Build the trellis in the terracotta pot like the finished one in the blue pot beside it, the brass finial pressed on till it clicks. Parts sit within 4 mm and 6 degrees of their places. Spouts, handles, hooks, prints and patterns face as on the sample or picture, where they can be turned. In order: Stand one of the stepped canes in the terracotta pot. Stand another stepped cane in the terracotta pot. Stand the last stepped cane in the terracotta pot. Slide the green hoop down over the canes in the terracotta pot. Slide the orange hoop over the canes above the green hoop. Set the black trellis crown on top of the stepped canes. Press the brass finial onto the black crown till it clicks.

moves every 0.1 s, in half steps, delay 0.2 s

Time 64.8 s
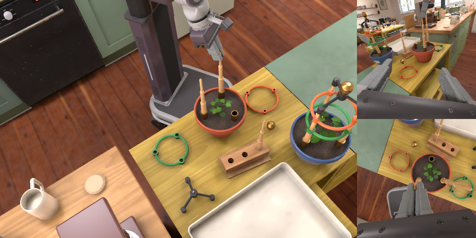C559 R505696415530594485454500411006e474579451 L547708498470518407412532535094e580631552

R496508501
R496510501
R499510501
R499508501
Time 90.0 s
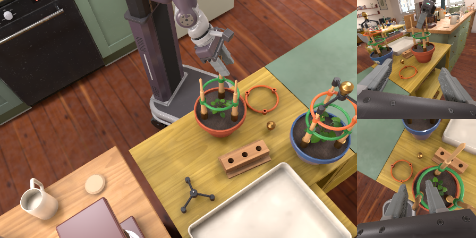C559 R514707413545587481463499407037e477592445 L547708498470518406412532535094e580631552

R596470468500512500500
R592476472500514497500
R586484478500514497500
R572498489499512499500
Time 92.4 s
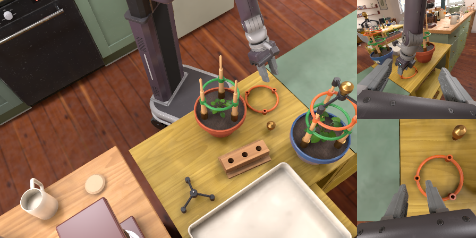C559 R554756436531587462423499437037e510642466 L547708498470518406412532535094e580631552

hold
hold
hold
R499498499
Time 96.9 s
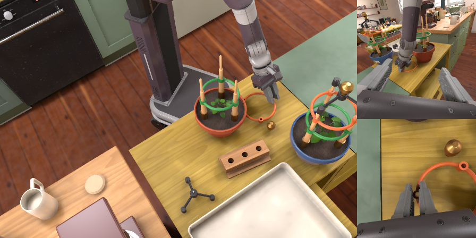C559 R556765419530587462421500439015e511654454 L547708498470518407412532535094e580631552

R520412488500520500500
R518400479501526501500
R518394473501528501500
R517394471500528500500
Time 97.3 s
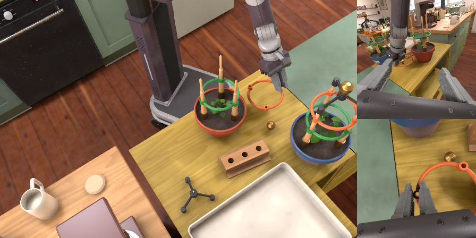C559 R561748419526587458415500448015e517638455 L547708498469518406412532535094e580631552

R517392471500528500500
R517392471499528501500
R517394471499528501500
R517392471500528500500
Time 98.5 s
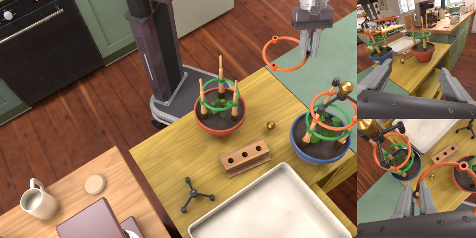C559 R564686402496587452400500508015e518594453 L547708498470518406412532535094e580631552

R394498472499528501500
R389504473501528501500
R388508475501528501500
R388508475500528503500
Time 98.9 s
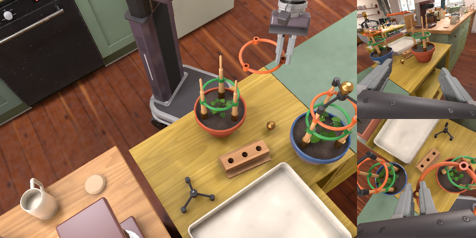C559 R544684396487587453404501528015e510587450 L547708498469518407412532535094e580631552

R396504477499526501500
R412504481499522501500
R438504487501516501500
R462502493501510501500
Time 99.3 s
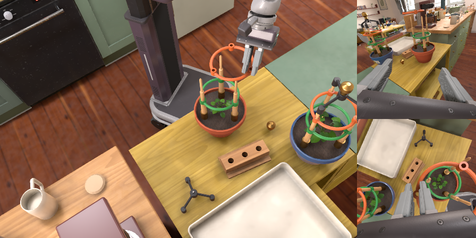C559 R521686391478588457411501546015e501583446 L547708498469518407412532535094e580631552

R482500499
hold
R497498500
hold
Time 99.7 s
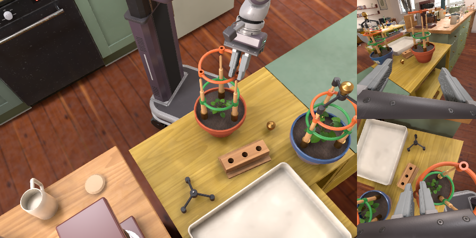C559 R514687390475588459414500552015e497583444 L547708498470518407412532535094e580631552

hold
R497500500
R494504497
R494506497
R493506499
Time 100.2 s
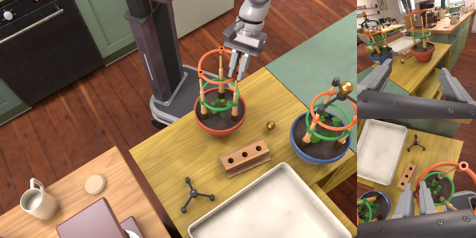C559 R514687389475588459414500552015e497583443 L547708498470518407412532535094e580631552

R494508500
R497508500
R499508501
R497508503
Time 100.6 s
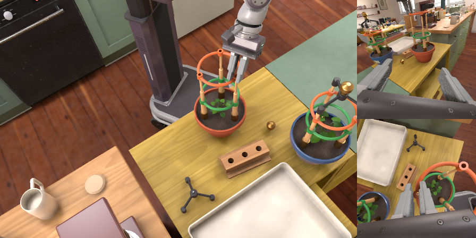C559 R513689389475588459415500552015e497584442 L547708498470518407412532535094e580631552

R499508501
R499508501
R497508500
R497506500
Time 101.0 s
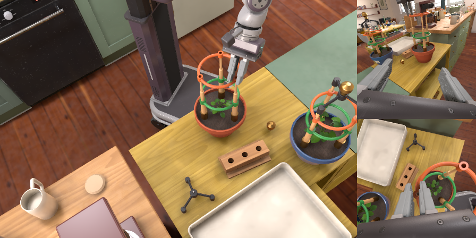C559 R513691389475588459415500552015e498585442 L547708498470518407412532535094e580631552

R499504501
hold
hold
hold
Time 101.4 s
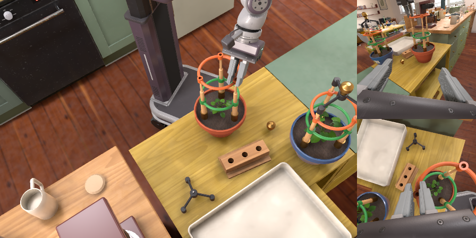C559 R513693389475588459414500552015e499586441 L547708498470518407412532535094e580631552

R499504501
R497514500
R496526501
R497534503
R499536501
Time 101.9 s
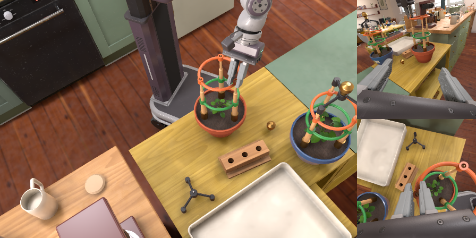C559 R513695389475588459414500552015e499587440 L547708498470518407412532535094e580631552

R499534501
R497528503
R497522503
R499514501
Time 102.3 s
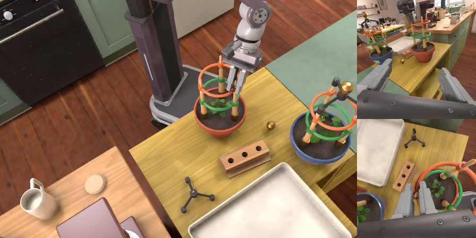C559 R513703389475588459415500552015e502593438 L547708498470518407412532535094e580631552

R499508501
hold
hold
hold
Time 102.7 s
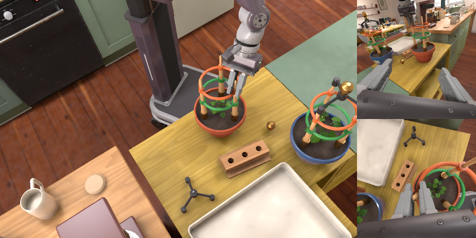C559 R513706389475588459414500552015e503596437 L547708498470518407412532535094e580631552

R497498500500500500517
hold
hold
hold
hold
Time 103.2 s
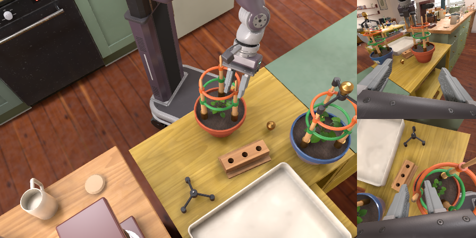C559 R513706389475588459414500552032e503596437 L547708498470518407412532535094e580631552

hold
R502490507
R504478513
R507460518
R510448521500500500497
R503444508
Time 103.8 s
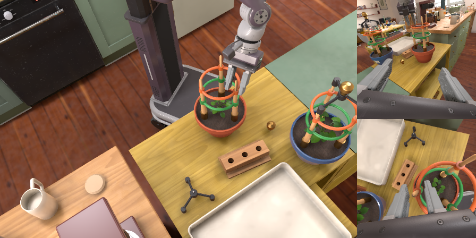C559 R514703390475588459414500552032e503594438 L547708498470518407412532535094e580631552

R490446490500496500500
R471460464500492500500
R460476441499490499500
R452498431499490501500
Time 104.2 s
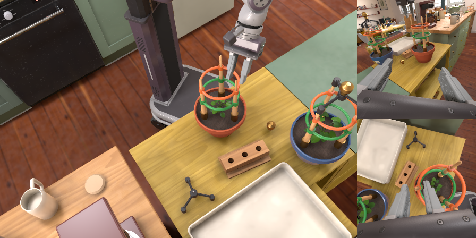C559 R514691390476587458413500550029e499586443 L547708498469518407412532535094e580631552

R452518431499488501500
R455542434497488500500
R457560438497488500500
R458570443497488500500
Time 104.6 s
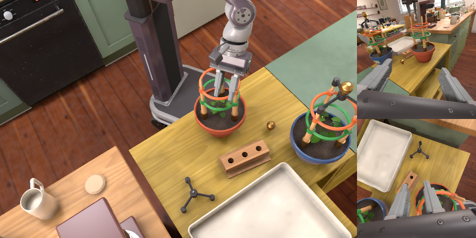C559 R504693376480587456409500542029e493586436 L547708498470518407412532535094e580631552

R458578443497486500500
R458582443497486500500
R460582444499488499500
R461582443499488499500
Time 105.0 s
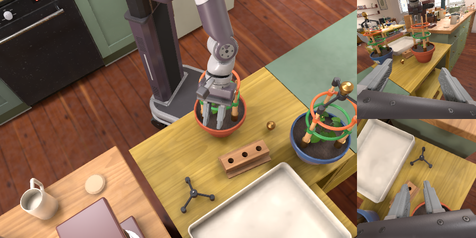C559 R495709363483587453406500533029e489599424 L547708498470518407412532535094e580631552

R461580443497488500500
R460580444497486500500
R461580445497486500500
R465572450497488500500
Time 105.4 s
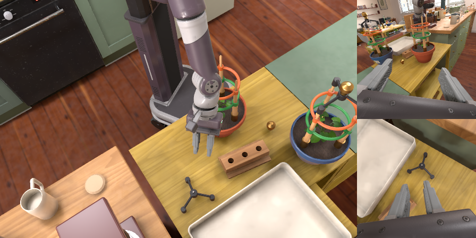C559 R486727350488587452403500525029e483616414 L547708498470518407412532535094e580631552

R471560458497490500500
R478542471
R488524483499496499500
R496510493
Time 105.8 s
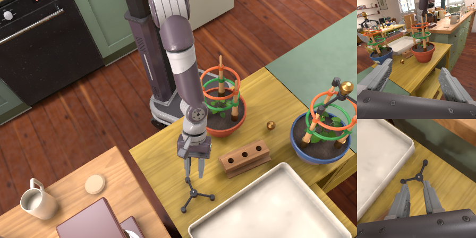C559 R479742339491587451401499517029e477634406 L547708498470518407412532535094e580631552

R499500499497500500500
hold
hold
hold
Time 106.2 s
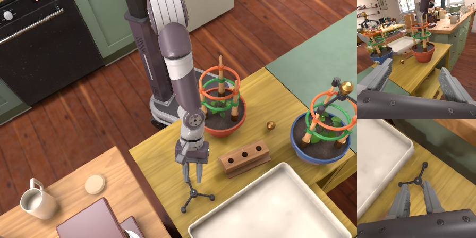C559 R478745337492586450401500516029e475638405 L547708498470518407412532535094e580631552

hold
R499498504
R500498506
hold
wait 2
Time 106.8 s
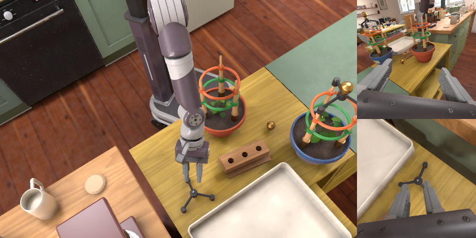C559 R478745338492586450401500516029e476638405 L547708498470518407412532535094e580631552

R496508493
R494522483
R493536476
R493544473
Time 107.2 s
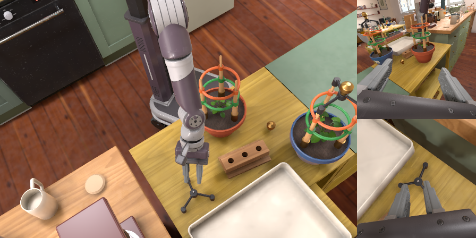C559 R478746336492586450401500516029e475639405 L547708498470518407412532535094e580631552

R494544475
R497536480499500499500
R498524487
R498512493
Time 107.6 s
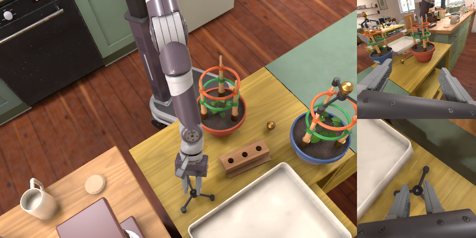C559 R477756331492587451401500516029e475649401 L547708498470518407412532535094e580631552

hold
R500498500
hold
hold
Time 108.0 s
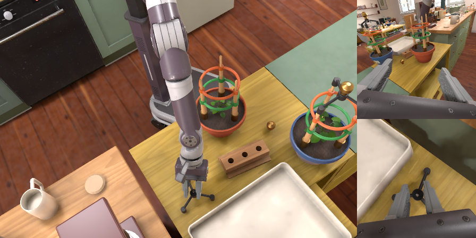C559 R476759329492586450401500516029e474655400 L547708498470518407412532535094e580631552

R500498503500500500471
hold
hold
hold
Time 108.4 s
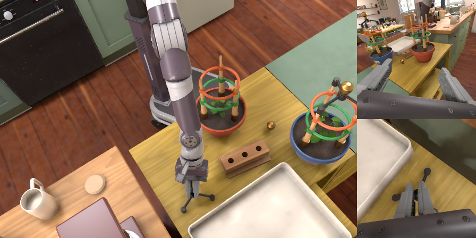C559 R477759329492586450401500516005e474655400 L547708498470518407412532535094e580631552

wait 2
R499486501
R500472503
R500452508500502500500
R503434517500504500500
R506418528500506500500
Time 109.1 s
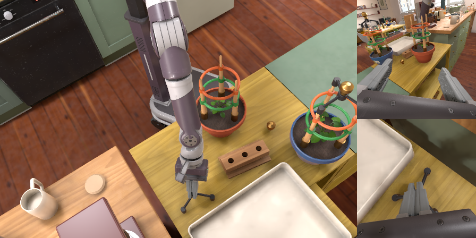C559 R477757329492586450401500516004e474652400 L547708498470518407412532535094e580631552

R509410539500510500500
R511404547501512501500
R512400551503514500500
R512400551503514500500
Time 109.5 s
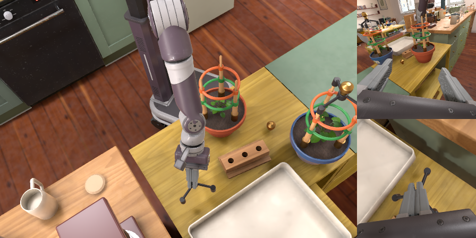C559 R478740333490586450402501520004e476635402 L547708498470518407412532535094e580631552

R512402551501514501500
R513400549501514501500
R513400549500514500500
R513400549501514499500
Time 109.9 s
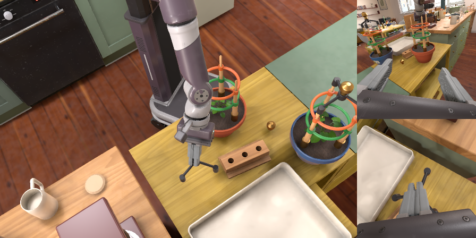C559 R481719343485586451405501530004e480612409 L547708498469518407412532535094e580631552

R513400549503516500500
R513404549501516501500
R515406551501514501500
R518420559503514500500
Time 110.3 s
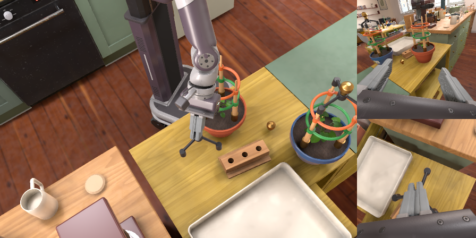C559 R485697353480586453408501540004e482592420 L547708498469518407412532535094e580631552

R521432568503514500500
R525448577501514501500
R528464586500514500500
R531480594501514499500
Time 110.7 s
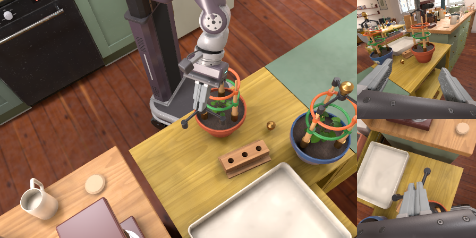C559 R489680365476586455413501549004e483579433 L547708498469518407412532535094e580631552

R533492601503514500500
R531498594503514500500
R527500582503512500500
R516500558503508500500
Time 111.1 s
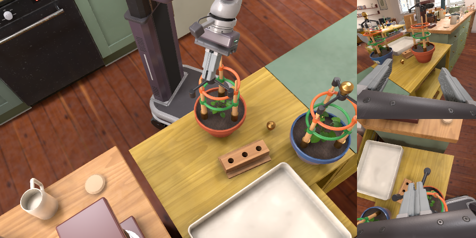C559 R496675385471586457418501558004e486573445 L547708498470518407412532535094e580631552

R508500535
R503500517
hold
hold
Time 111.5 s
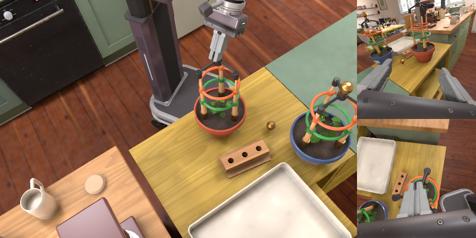C559 R501675398469586460422501562004e488571451 L547708498470518407412532535094e580631552

R497498500500502500500
hold
R499500501
R499502501
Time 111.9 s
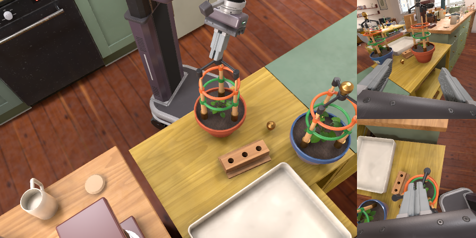C559 R501675398468586460422500563004e488571451 L547708498470518407412532535094e580631552

R499506501
R499508501
R500508503
R500510503
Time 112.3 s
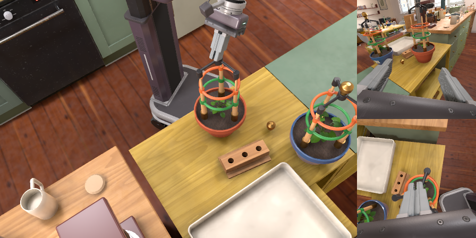C559 R501676398468586460422500563004e489572451 L547708498470518407412532535094e580631552

R499510501
R497508500
R497508500
R499508501
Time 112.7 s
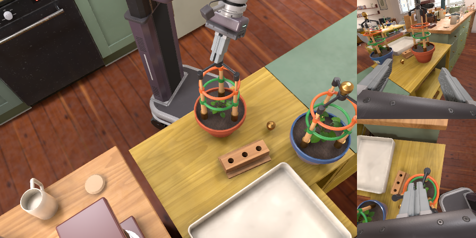C559 R501678398468586461422500563004e490573450 L547708498470518407412532535094e580631552

R499508501
R499508501
R499508501
R499508501
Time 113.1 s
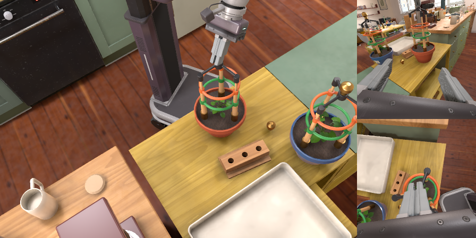C559 R501680398468586460422500563004e491574449 L547708498470518407412532535094e580631552

R496508501
R496508501
R499508501
hold
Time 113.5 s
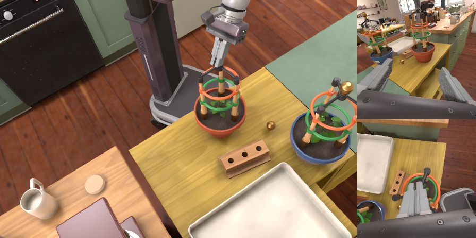C559 R501682398468586460422500563004e492575448 L547708498470518407412532535094e580631552

R499498501
R497498500
hold
hold
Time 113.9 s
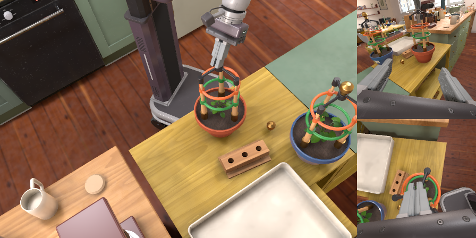C559 R502683398468586460422500563004e493576447 L547708498470518407412532535094e580631552

hold
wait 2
R499496501500500500517
R499494501
hold
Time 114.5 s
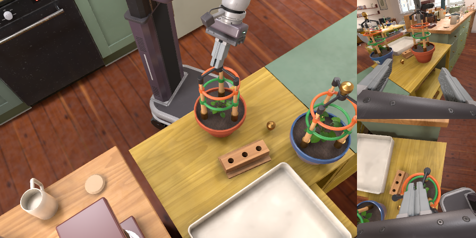C559 R501683398468586460422500563004e492576447 L547708498470518407412532535094e580631552

hold
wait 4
R496498501
hold
R497498500
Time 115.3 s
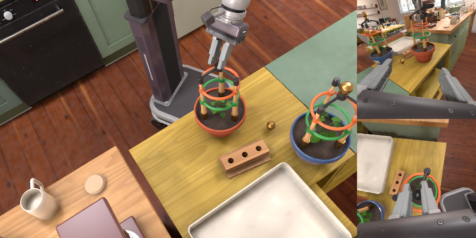C559 R501683398468586460422500563021e492576448 L547708498470518407412532535094e580631552

hold
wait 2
R500490506
R506480511500498500529
R523472517500496500500
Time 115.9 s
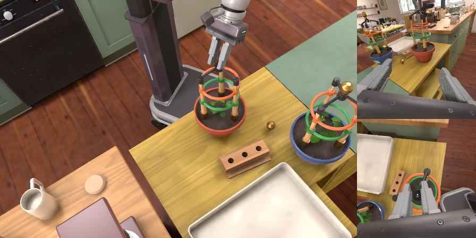C559 R501682398468586461422500563021e492576448 L547708498470518407412532535094e580631552

R540470522500494500500
R564484523500488500500
R582502521501482499500
R591520519501480499500
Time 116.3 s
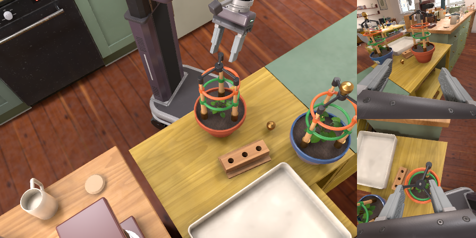C559 R508677402470586459420500560050e492573452 L547708498470518407412532535094e580631552

R589532514500478500500
R579546510501476499500
R564558506501476499500
R547572501501474499500
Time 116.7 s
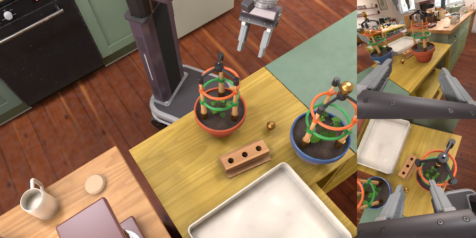C559 R528682405476586455412500547050e502578453 L547708498470518407412532535094e580631552

R535586495500474497500
R525598491500476497500
R517606491501476499500
R513606490501476499500
